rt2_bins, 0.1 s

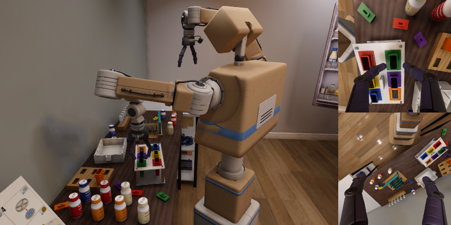R 380 -136 513, 2 0 -100, 0 100 0, 126, tips 0 -74 146, 0 74 147. L 326 291 128, -1 -2 -100, 66 75 -2, 37, tips 0 27 146, 0 -27 147. Base. Camera -380 870 683, 63 -70 -35, -75 -67 -1

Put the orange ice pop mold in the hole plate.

0 128 128 128 128 128 128 0 128 128 128 128 128 128 133 137 132 129 128 125 177 128 128 128 128 128 128 128 128 128
